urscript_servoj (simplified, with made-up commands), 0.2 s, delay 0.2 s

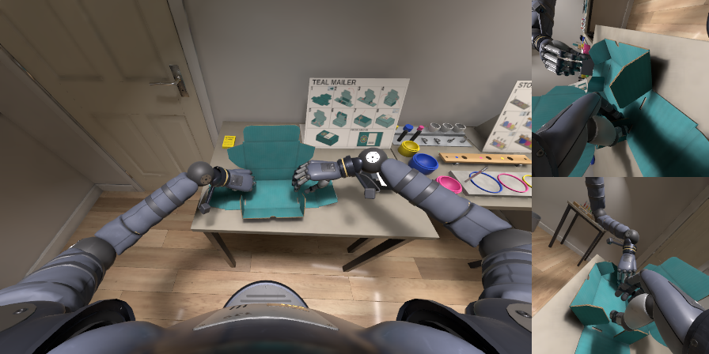R joints 39 53 -52 102 115 -54 -66, 455 -124 102, 2 40 -91, 4 91 40, 26, tips 15 26 125, 22 67 126, 4 67 126, -12 68 121, -28 70 109. L joints 30 35 -47 105 58 -55 -66, 519 79 28, 54 -4 -84, 14 99 5, 0, tips 15 -42 123, 19 -55 126, 4 -52 124, -12 -48 121, -28 -49 109. Torso joints 702. Base. Head 0 53. Camera 122 0 606, 61 0 -80, 0 -100 0
right: servoj([0.6764, 0.9306, -0.9019, 1.7885, 2.0012, -0.9486, -1.1597])
right: rq_move(185)
right: set_thumb([0.015, 0.026, 0.125])
right: set_index([0.022, 0.067, 0.126])
right: set_middle([0.004, 0.067, 0.126])
right: set_ring([-0.012, 0.068, 0.121])
right: set_little([-0.028, 0.070, 0.109])
left: servoj([0.5272, 0.6176, -0.8235, 1.8277, 1.0053, -0.9526, -1.1433])
left: rq_move(255)
left: set_thumb([0.015, -0.042, 0.123])
left: set_index([0.019, -0.055, 0.126])
left: set_middle([0.004, -0.052, 0.124])
left: set_ring([-0.012, -0.048, 0.121])
left: set_little([-0.028, -0.049, 0.109])
set_torso([0.702])
set_base([0.000, 0.000, 0.0000])
set_head([-0.0004, 0.9210])

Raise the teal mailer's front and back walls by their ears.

right: servoj([0.6827, 0.9204, -0.9038, 1.7745, 1.9997, -0.9550, -1.1603])
right: rq_move(186)
right: set_index([0.022, 0.068, 0.125])
right: set_ring([-0.012, 0.068, 0.122])
left: servoj([0.5321, 0.6099, -0.8279, 1.7946, 1.0168, -0.9523, -1.1586])
left: rq_move(254)
left: set_thumb([0.018, -0.070, 0.110])
left: set_index([0.019, -0.032, 0.115])
left: set_middle([0.004, -0.045, 0.122])
left: set_ring([-0.012, -0.045, 0.119])
set_base([0.000, 0.000, 0.0002])
set_head([0.0014, 0.9203])
